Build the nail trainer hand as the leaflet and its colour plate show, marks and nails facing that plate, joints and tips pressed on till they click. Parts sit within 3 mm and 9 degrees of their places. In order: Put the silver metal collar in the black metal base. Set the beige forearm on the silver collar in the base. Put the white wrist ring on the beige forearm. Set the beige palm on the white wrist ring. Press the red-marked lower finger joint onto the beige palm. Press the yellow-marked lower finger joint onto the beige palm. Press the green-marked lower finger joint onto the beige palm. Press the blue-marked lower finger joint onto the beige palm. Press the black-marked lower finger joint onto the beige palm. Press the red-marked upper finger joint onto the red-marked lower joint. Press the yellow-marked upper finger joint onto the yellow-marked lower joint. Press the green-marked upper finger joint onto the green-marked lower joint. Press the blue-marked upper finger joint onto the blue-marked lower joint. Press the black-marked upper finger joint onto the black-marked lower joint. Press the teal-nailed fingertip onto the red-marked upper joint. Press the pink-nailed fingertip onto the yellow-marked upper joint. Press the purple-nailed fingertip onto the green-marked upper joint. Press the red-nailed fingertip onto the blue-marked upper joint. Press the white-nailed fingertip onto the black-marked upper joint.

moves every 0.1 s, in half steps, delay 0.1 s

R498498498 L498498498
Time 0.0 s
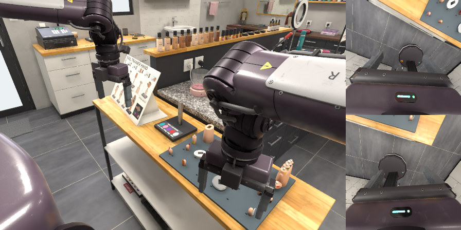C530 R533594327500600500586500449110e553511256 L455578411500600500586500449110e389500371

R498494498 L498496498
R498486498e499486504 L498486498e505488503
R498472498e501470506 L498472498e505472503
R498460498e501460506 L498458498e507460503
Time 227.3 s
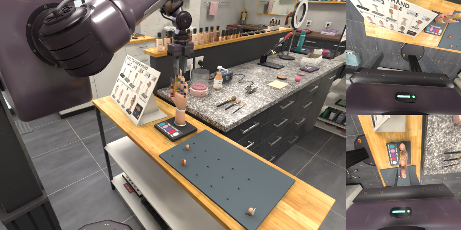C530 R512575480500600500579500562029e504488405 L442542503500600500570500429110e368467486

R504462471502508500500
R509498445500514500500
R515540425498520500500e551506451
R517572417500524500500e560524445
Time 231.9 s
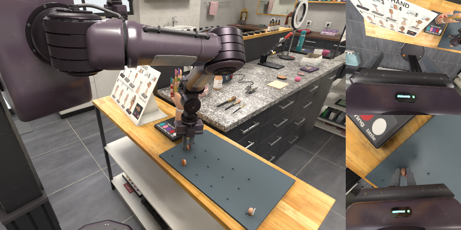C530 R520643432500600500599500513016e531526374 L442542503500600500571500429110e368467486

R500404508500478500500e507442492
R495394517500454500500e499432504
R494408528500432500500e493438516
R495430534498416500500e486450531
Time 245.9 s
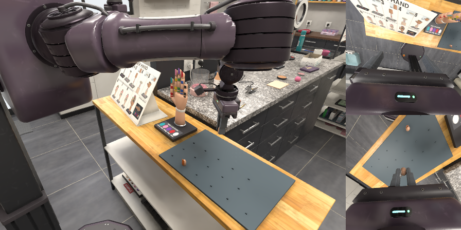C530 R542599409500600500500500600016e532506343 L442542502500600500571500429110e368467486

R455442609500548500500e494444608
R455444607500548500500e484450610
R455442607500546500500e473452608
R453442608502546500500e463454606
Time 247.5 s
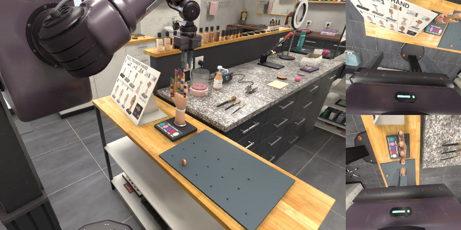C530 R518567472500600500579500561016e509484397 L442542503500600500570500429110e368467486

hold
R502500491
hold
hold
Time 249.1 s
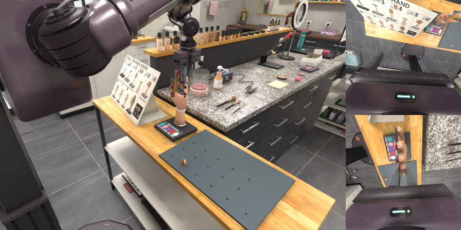C530 R518581471500600500580500560016e512491398 L442542503500600500571500429110e368467486

R499500494
R499502494
R499506496
R499510496
R499508496
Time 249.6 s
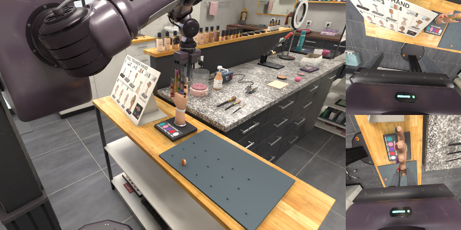C530 R518582471500600500580500560016e513492398 L442542503500600500571500429110e368467486

hold
hold
R499510496
R499514496
R499518494
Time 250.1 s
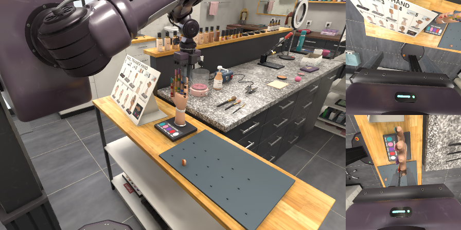C530 R518583471500600500580500560016e513492398 L442542503500600500571500429110e368467486

R499520494
hold
hold
R501506496500500500514
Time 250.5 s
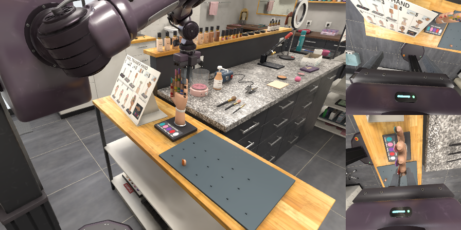C530 R518584471500600500580500560016e513493398 L442542503500600500571500429110e368467486

R499500496
hold
R499500494
hold
R499492494
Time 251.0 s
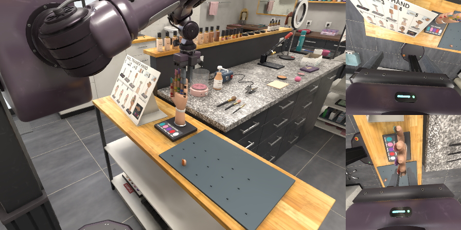C530 R518584471500600500580500560030e513493398 L442542503500600500571500429110e368467486

R502470489
R504448479
R510438449e511460457
R516440419e522456430
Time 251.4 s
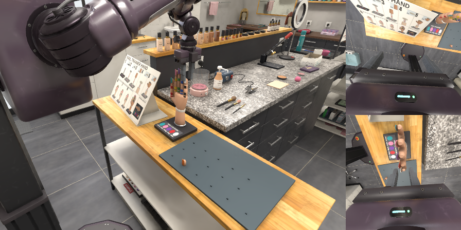C530 R519576468500600500580499560030e515487392 L442542503500600500571500429110e368467486

R520448402
R523458395e522466412
R521462397e511464414
R519466406e508476419
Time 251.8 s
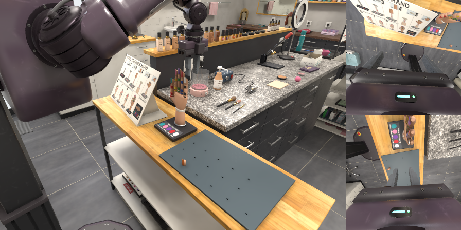C530 R524566447501600501580499560030e520478370 L442542502500600500570500429110e368467486

R516478419e508492431
R511490434e507500447
R506506460e507506474
R502518481e505508495
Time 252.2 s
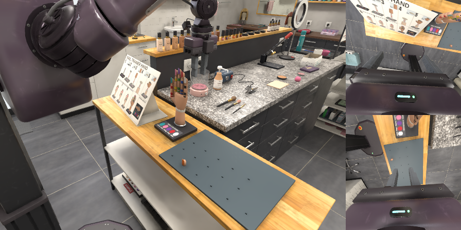C530 R527562431500600501580499560030e521478357 L442542502500600500571500429110e368467486

R500516492
hold
hold
hold
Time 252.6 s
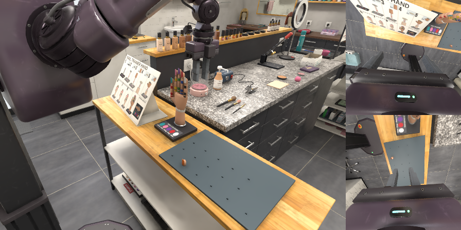C530 R527565430500600500580500560030e522478356 L442542503500600500571500429110e368467486

hold
hold
R500498500
hold
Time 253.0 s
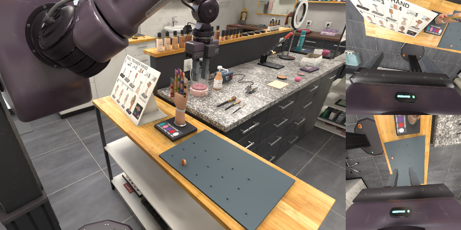C530 R527564430500600500580500560030e522478357 L442542502500600500571500429110e368467486

hold
R498500498
hold
hold
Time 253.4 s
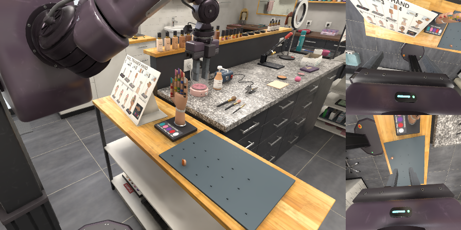C530 R527564430500600500580500560030e522478357 L442542503500600500571500429110e368467486

hold
hold
hold
hold
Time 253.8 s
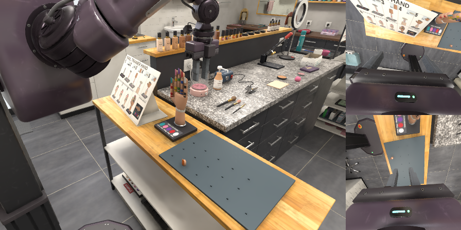C530 R527564430500600500580500560030e522478357 L442542502500600500571500429110e368467486

hold
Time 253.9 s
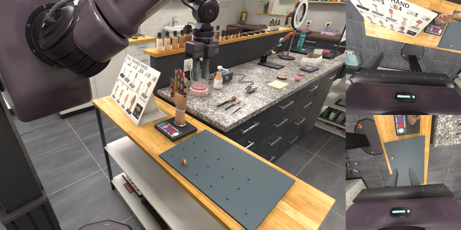C530 R527565430500600500580500560030e522478357 L442542502500600500571500429110e368467486

hold
hold
hold
hold
R498498498
done
